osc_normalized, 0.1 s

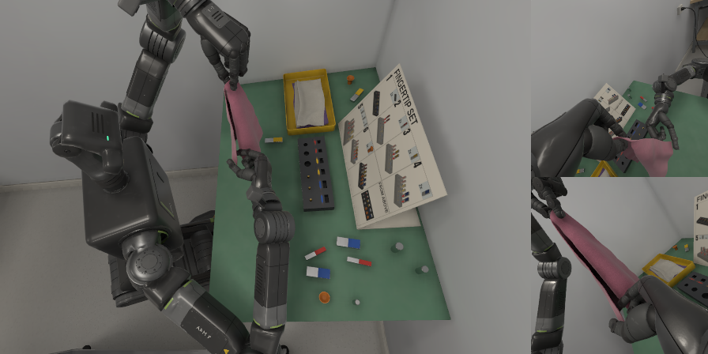R 345 -58 281, -55 81 -19, 83 56 0, 4, tips 15 33 125, 16 61 126, 6 44 74, -10 40 66, -21 39 60. L 405 -20 477, -11 -8 -99, -63 78 1, 0, tips 13 -38 125, 17 -52 126, 6 -45 63, -10 -43 56, -22 -42 51. Base. Camera 366 -441 846, 5 46 -89, 92 -38 -14

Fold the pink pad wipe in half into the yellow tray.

[0.003, 0.001, 0.000, 0.000, 0.000, 0.000, 1.00, 0.000, 0.012, 0.000, 0.000, -0.012, 0.000, 0.000, 0.000, 0.000, 0.000, 0.000, 0.000, 0.000, 0.000, 0.000, 0.000, 0.000, 0.000, 0.000, 0.000, 0.000, 0.99, 0.000, 0.000, 0.000, 0.000, 0.000, 0.000, 0.000, 0.000, 0.000, 0.000, 0.000, 0.000, 0.000, 0.000, 0.000, 0.000, 0.000, 0.000]
